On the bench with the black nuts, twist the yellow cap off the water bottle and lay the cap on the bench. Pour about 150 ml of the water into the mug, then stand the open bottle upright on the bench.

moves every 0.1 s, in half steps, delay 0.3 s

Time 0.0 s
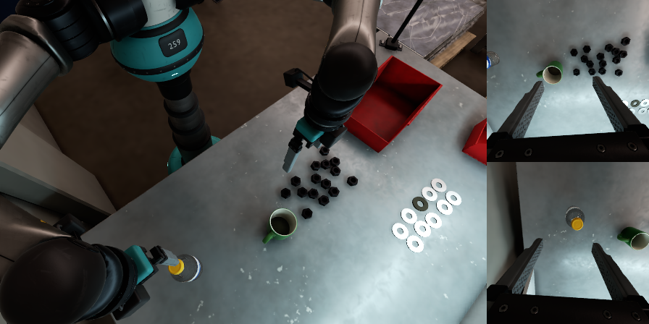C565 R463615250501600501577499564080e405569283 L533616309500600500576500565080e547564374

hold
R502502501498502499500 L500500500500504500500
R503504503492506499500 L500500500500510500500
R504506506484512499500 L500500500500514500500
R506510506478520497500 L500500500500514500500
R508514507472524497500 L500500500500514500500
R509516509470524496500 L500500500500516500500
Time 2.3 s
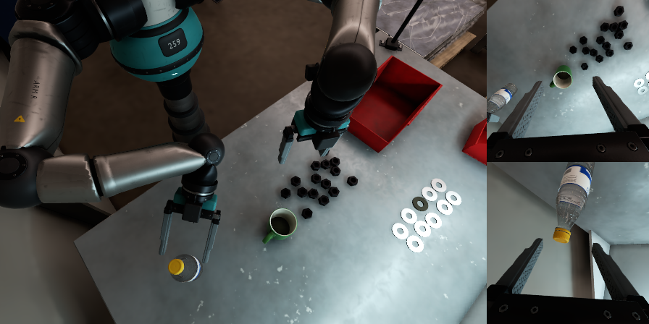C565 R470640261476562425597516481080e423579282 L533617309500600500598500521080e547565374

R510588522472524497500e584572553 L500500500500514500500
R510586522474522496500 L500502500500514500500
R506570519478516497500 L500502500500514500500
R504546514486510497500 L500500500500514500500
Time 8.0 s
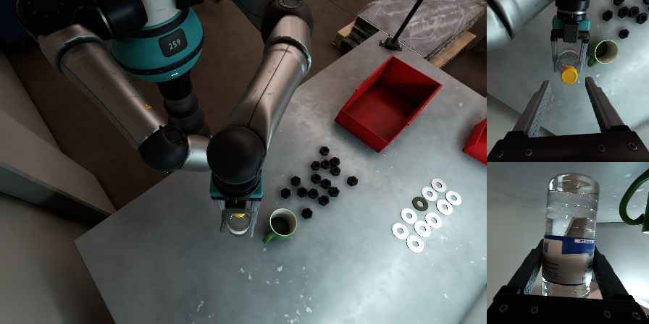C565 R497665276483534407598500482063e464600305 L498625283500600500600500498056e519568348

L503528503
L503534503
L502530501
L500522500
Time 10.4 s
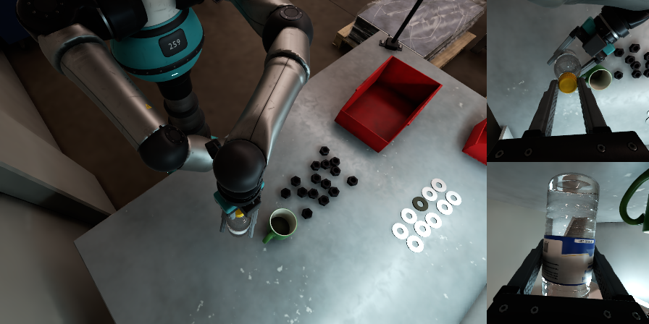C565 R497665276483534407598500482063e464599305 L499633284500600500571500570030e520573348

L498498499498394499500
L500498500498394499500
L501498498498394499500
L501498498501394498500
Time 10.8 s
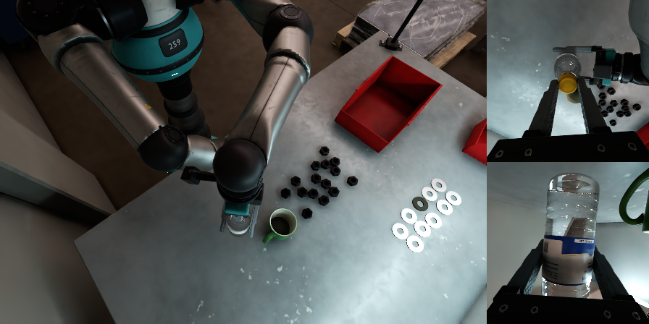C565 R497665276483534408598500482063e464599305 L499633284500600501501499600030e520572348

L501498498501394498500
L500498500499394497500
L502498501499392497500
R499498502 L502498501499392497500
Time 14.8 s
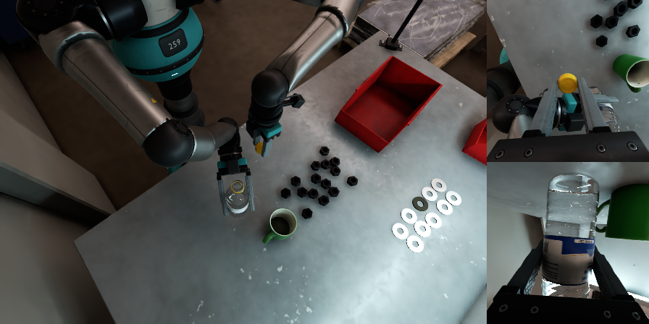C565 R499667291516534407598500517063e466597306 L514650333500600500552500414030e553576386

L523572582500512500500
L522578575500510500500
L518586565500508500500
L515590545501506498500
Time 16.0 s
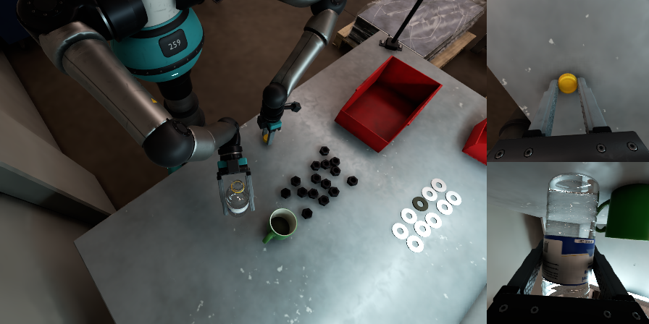C565 R499667291516534407599500517063e466597306 L524694366500600500537500407030e555596411

L500506500
L500510500
L500512500
L500512500
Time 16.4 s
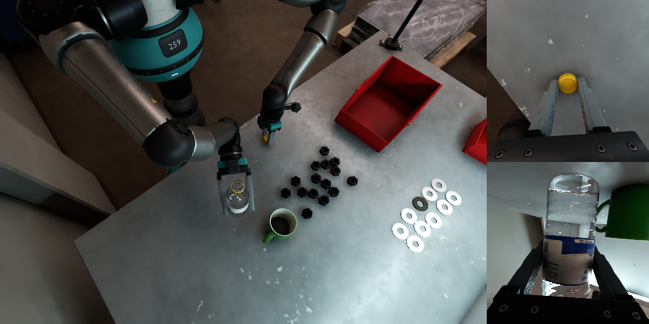C565 R499667291516534407599500517063e466597306 L524695366500600500537500407030e555596411

L500500500
hold
hold
hold
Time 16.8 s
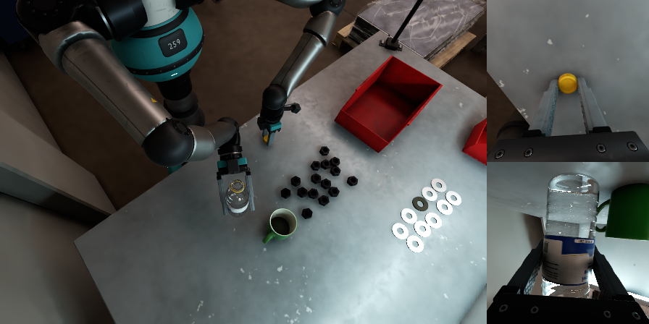C565 R499667291516534407599500517063e466597306 L524696366501600500537500407030e555596411

hold
hold
L499500502500500500522
hold
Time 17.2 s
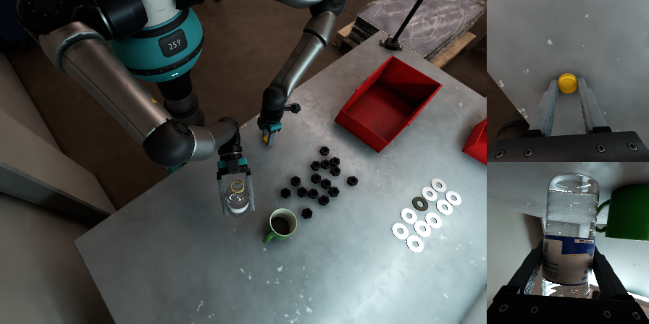C565 R499667291516534407599500517063e466597306 L524696366500600500537500407030e555596411

hold
hold
hold
hold
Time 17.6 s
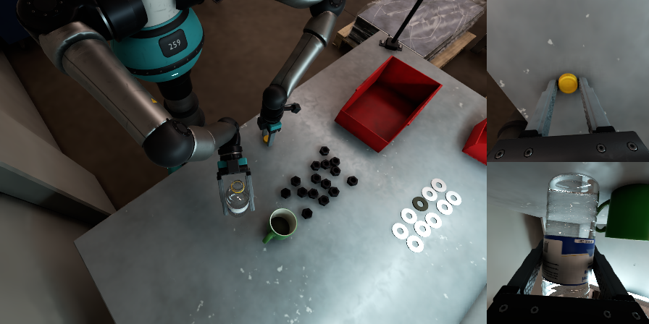C565 R499667291516534407599500517063e466597306 L524696366500600500537500407040e555596411

L500492500
L500478500
L502456501
L506430506
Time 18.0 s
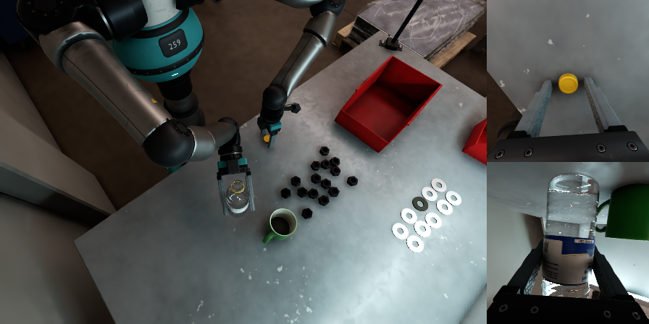C565 R499667291516534407599500517063e466597306 L524696366500600500537500407052e555596411

L520416517500500500528
L535418533e503444568
L549428544
L554438547
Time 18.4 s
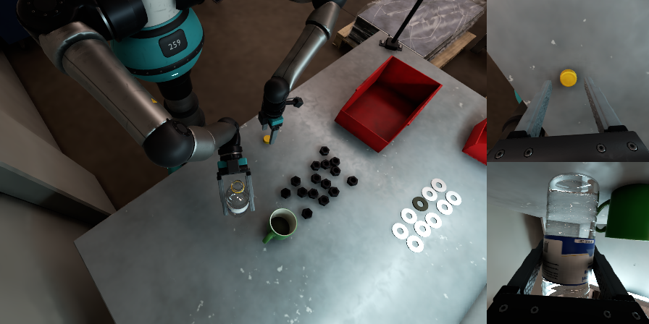C565 R499667291516534407599500517063e466597306 L524686367500600500537500407052e556592415

L547452543
L534466530
L520482517
L508494507
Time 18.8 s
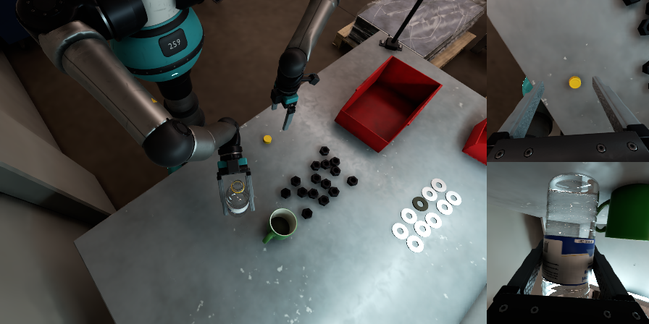C565 R499667291516534407599500517063e466597306 L534670375500600500537500407080e555581432

L503498503500500500500
L500500500
hold
hold
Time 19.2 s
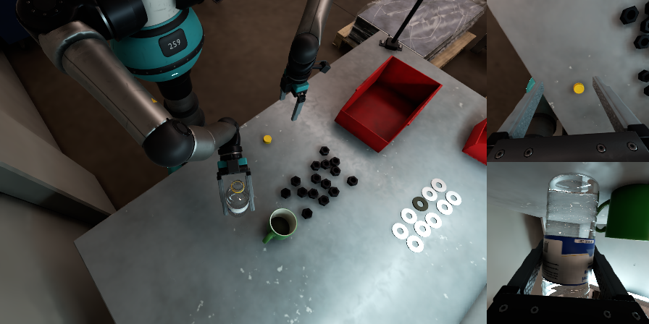C565 R499667291516534407599500517063e466597306 L539666379500600500537500407080e553579440

R500500500503500505500
R498502499504500512500
R498506499506500521500
R498510499510500527500
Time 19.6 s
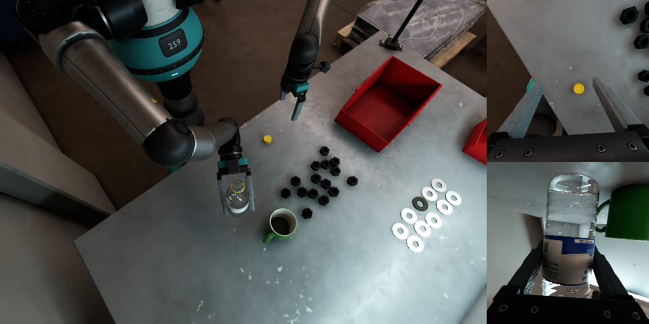C565 R499667291516534407599500517063e466597306 L539666379500600500537500407080e553579440

R498510499511500531500
R494512498512500534500
R496512501512500534500
R496510499512502534500
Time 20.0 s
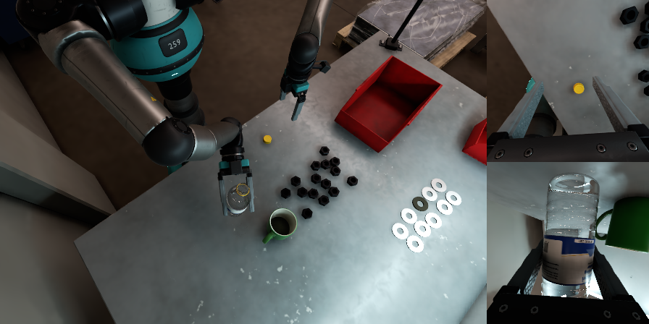C565 R499669291511541409598513518063e467595306 L539666379500600500537500407080e553579440

R496510499511502535500
R496510501511500535500
R495510503512500534500
R496510501512500534500
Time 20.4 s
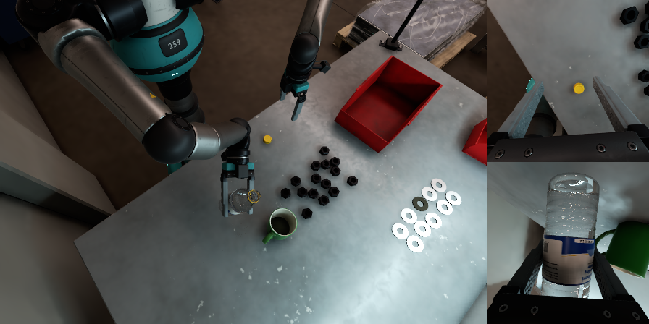C565 R498672291499550413591535519063e468593306 L539666379500600500537500407080e553579440

R496510501514500534500
R496508501512500534500
R493508502512500534500
R495508503511500535500
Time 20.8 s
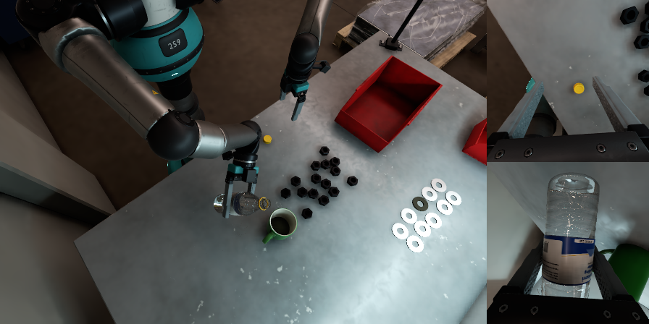C565 R497674291485556418580556524063e469593308 L539666379500600500537500407080e553579440

R495506503511500535500
R495504503510500533500e501526515
R493496502510500528500
R489488503510500527500
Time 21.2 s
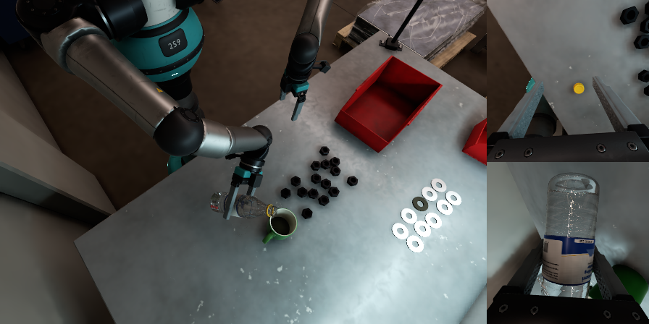C565 R496676291470558424563572530063e472595311 L539666379500600500537500407080e553579440

R492482504509500524500
R492482504506500519500
R494486504505500516500
R496486501504500514500
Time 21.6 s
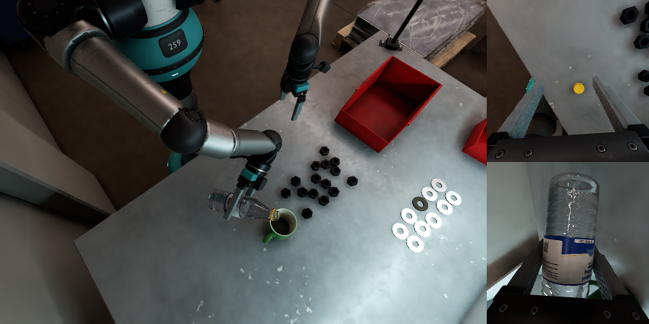C565 R494676291458556429546581536063e472598314 L539666379500600500537500407080e553579440

R497488501504500514500
R497486501504500512500
R497486503504500512500
R499488502503500509500
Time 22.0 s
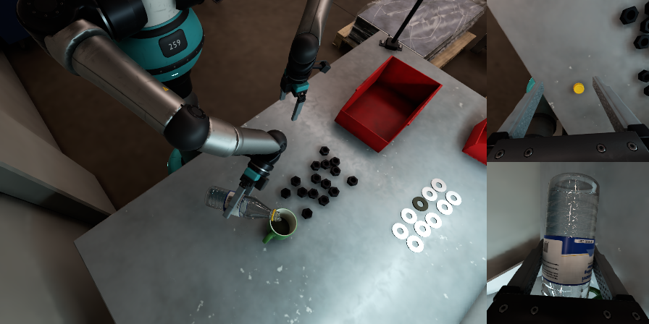C565 R493673292450553431535585540063e473598315 L539666379500600500537500407080e553579440

R500492500502500507500
R500492500502500507500
hold
R499496502501500503500
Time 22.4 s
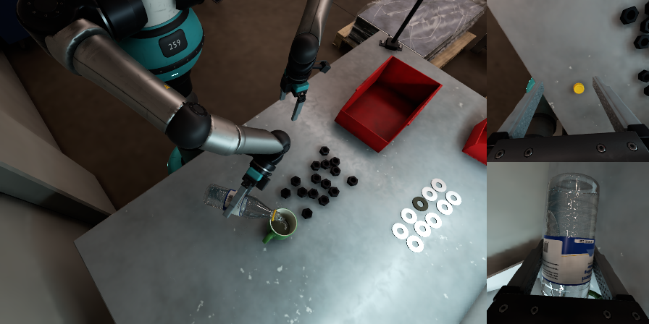C565 R492671292446551433527586543063e474598317 L539666379500600500537500407080e553579440

hold
hold
hold
hold
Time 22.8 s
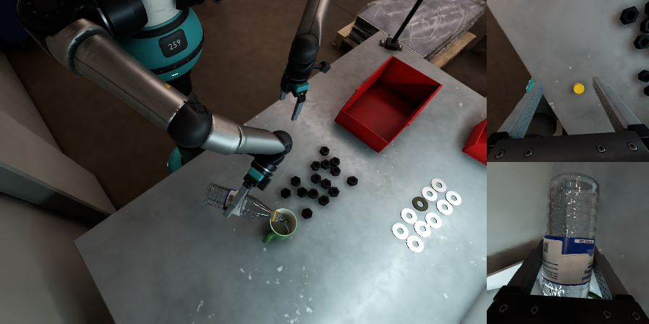C565 R492670292444550433525587544063e475598317 L539666379500600500537500407080e553579440

hold
hold
R500498500
hold
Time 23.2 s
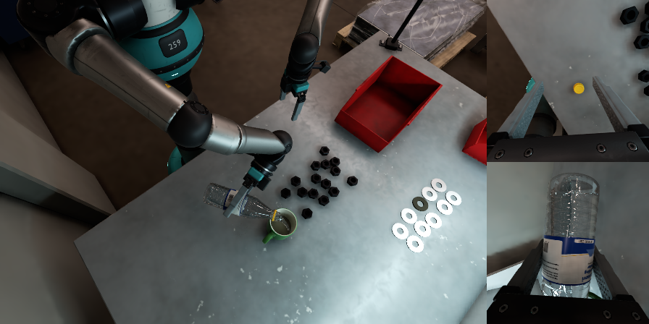C565 R492670292444550433524586544063e475598317 L539666379500600500537500407080e553579440

hold
hold
hold
hold
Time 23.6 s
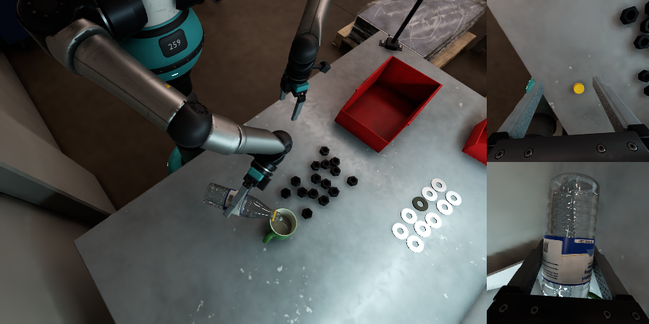C565 R492670292444550433525586544063e475598317 L539666379500600500537500407080e553579440

hold
hold
hold
hold
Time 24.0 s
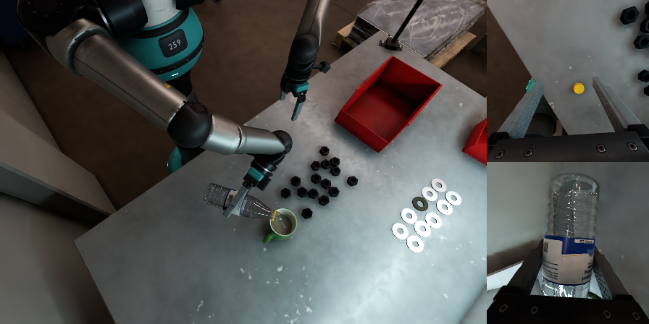C565 R492670292444550433525586544063e475598317 L539666379500600500537500407080e553579440

hold
hold
hold
hold
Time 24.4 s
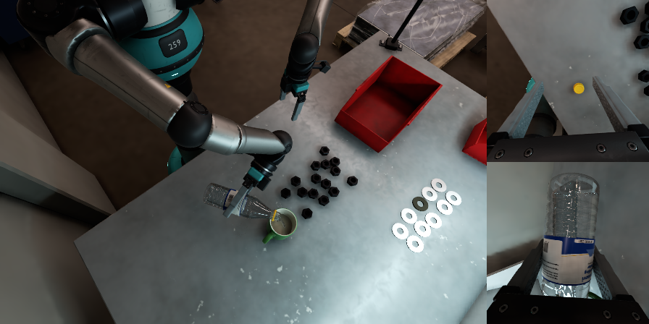C565 R492670292444550433525586544063e475598317 L539666379500600500537500407080e553579440

hold
hold
hold
hold
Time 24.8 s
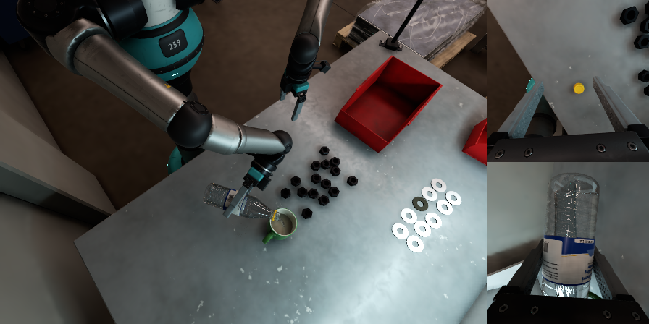C565 R492670292444550433525586544063e475598317 L539666379500600500537500407080e553579440

hold
hold
hold
hold
